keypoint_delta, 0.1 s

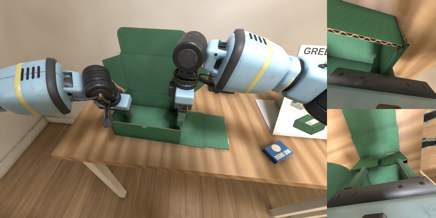R 59 352 312, -1 100 1, -15 1 -99, 84. L -159 417 367, 5 94 34, -99 0 16, 9. Base. Head 1 47. Camera 1302, 0 73 68, 100 0 0

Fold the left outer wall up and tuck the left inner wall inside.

R500513501501500505503500495 L500521507504501498495500499 E501500
